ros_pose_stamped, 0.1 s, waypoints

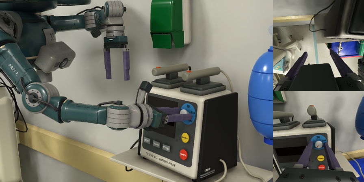R 544 -200 1292, 78 60 -17, 58 -80 -18, 40. L 349 18 1375, 0 -6 -100, 73 -69 4, 80. Camera 424 -1229 1585, -1 98 -21, 100 0 -4
right_pose: {position: {x: 0.5442, y: -0.1997, z: 1.2921}, orientation: {x: -0.742, y: -0.182, z: -0.590, w: 0.263}}
right_gripper: {position: 0.0400}
left_pose: {position: {x: 0.3489, y: 0.0185, z: 1.3753}, orientation: {x: 0.918, y: 0.395, z: -0.011, w: 0.027}}
left_gripper: {position: 0.0800}

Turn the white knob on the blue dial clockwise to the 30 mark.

right_pose: {position: {x: 0.5494, y: -0.1960, z: 1.2917}, orientation: {x: -0.744, y: -0.181, z: -0.587, w: 0.261}}
left_pose: {position: {x: 0.3488, y: 0.0186, z: 1.3760}, orientation: {x: 0.918, y: 0.395, z: -0.011, w: 0.027}}
